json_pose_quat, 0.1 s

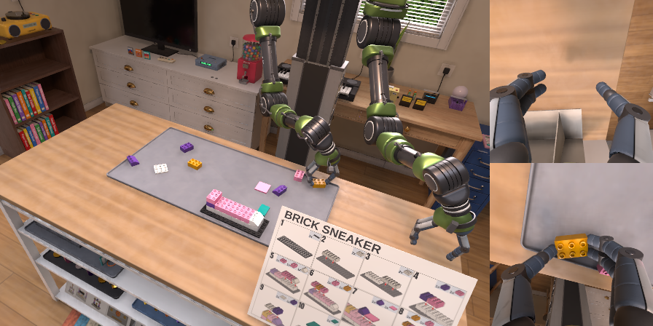R 403 204 889, 1 -2 -100, 46 -89 2, 42, tips 0 -29 144, 12 30 146, -12 30 146. L 625 570 978, 0 -2 -100, 17 99 -2, 76, tips 0 47 146, 12 -46 147, -12 -46 147. Base. Camera 1371 286 1662, -73 -30 -61, -43 90 8
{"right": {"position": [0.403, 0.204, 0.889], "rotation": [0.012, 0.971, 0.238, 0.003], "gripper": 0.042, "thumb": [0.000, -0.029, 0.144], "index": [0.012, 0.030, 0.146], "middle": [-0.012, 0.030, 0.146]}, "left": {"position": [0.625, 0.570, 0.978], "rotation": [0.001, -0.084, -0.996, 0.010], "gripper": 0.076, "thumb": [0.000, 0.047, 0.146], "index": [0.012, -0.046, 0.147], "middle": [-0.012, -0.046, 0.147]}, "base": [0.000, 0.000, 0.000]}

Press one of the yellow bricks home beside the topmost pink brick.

{"right": {"gripper": 0.027, "thumb": [0.000, -0.005, 0.136], "index": [0.012, 0.008, 0.140], "middle": [-0.012, 0.008, 0.140]}, "left": {"gripper": 0.077, "thumb": [0.000, 0.048, 0.146], "middle": [-0.012, -0.047, 0.147]}}
